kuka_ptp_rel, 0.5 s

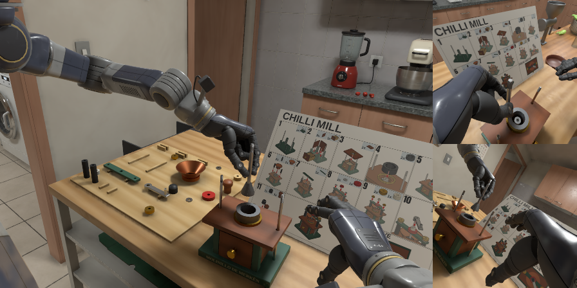R joints 37 51 -50 46 115 -81 -85, 580 -140 1034, 5 65 -75, 26 72 64, 96, tips 15 -12 123, 21 106 124, 4 106 125, -13 107 122, -28 104 102. L joints 48 68 -94 106 37 -49 93, 537 54 1076, 12 -61 -79, -98 -19 0, 0, tips 15 -37 123, 16 -56 124, 7 -45 63, -10 -43 55, -22 -42 51. Torso joints 702. Base. Camera 270 -473 1392, 31 86 -40, 94 -33 3

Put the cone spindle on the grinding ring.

R: PTP_REL {A1 -0.01, A2 -0.03, A3 0.00, A4 -0.07, A5 0.00, A6 -0.02, A7 -0.09}
L: PTP_REL {A1 -5.02, A2 -1.97, A3 0.45, A4 1.06, A5 -5.63, A6 -4.65, A7 5.73}
